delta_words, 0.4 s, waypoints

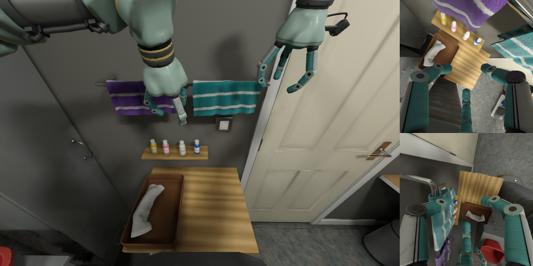R 211 95 379, 0 97 23, -37 22 -90, 63, tips 0 -40 147, 34 20 146, -34 20 147. L -72 167 345, 3 92 39, 49 -36 80, 63, tips 0 40 147, 34 -20 147, -34 -20 147. Base. Head 0 35. Camera 708, 0 58 82, 100 0 0

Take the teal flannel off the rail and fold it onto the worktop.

R left 22 up 14 away 49 tipnear 1 ccw 13 tipright 3 open 1t500500500i500500500m500500500 L right 56 up 65 away 32 tipaway 10 ccw 18 tipright 8 open 1t500500500i500500500m500500500 E499500
